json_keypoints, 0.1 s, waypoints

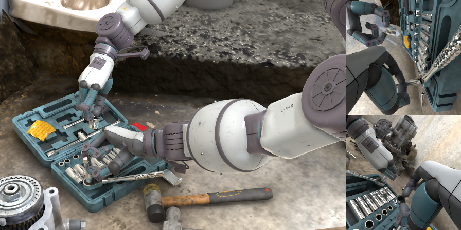R 832 -85 120, 20 34 -92, 34 85 39, 9, tips 24 36 134, 27 74 136, 9 56 79. L 835 80 92, 81 36 -46, -47 87 -16, 0, tips 25 -45 133, 28 -68 135, 9 -56 79. Camera 699 934 856, -7 -81 -58, -100 6 3
{"right": {"points": [808.9, -125.9, 230.0, 827.4, -97.1, 114.1, 837.3, -72.5, 125.3], "thumb": [23.8, 35.6, 133.9], "index": [26.6, 73.6, 135.8], "middle": [8.7, 56.0, 79.2]}, "left": {"points": [737.5, 36.7, 147.1, 830.2, 88.3, 90.1, 839.7, 71.0, 93.4], "thumb": [25.3, -44.9, 133.2], "index": [27.8, -68.3, 135.5], "middle": [8.6, -55.7, 78.7]}}

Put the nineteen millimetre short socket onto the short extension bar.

{"right": {"points": [816.3, -112.3, 255.2, 833.7, -90.3, 138.1, 838.8, -71.9, 144.0], "thumb": [24.6, 43.5, 129.9], "index": [28.1, 64.1, 131.1], "middle": [8.7, 55.5, 79.9]}, "left": {"points": [737.3, 34.1, 145.7, 829.8, 86.7, 89.4, 839.3, 69.3, 92.3], "thumb": [27.1, -50.1, 131.0], "index": [28.4, -64.7, 133.5], "middle": [8.6, -55.7, 79.4]}}
